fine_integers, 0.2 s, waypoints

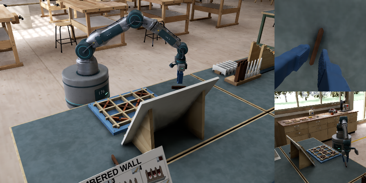R 602 360 48, -1 1 -100, -55 83 1, 24. Base. Camera 1267 -1145 825, -50 72 -47, 82 57 0
60152,35998,4825,9077,-30044,-229,2370,0,0,0

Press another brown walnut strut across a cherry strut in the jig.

60175,35869,4832,9074,-30047,-241,2370,-1,-14,-1
